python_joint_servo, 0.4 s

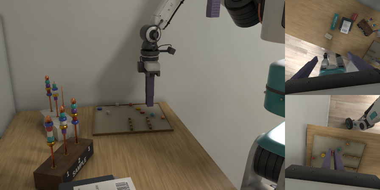R joints 39 130 -96 119 -78 36 11, 91 -570 50, 0 0 -100, 51 86 0, 12. L joints 130 2 -92 77 -50 98 -103, 369 -51 403, 0 0 -100, 0 -100 0, 128. Torso joints 383. Base. Camera 770 158 416, -63 -71 -32, -75 66 0
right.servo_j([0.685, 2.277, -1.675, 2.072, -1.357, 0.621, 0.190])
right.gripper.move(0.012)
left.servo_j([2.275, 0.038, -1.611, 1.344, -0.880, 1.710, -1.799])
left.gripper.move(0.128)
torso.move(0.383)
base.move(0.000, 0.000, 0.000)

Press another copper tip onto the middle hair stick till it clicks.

right.servo_j([0.632, 2.266, -1.358, 1.977, -1.188, 0.874, 0.358])
right.gripper.move(0.000)
left.servo_j([2.275, 0.039, -1.611, 1.345, -0.880, 1.710, -1.798])
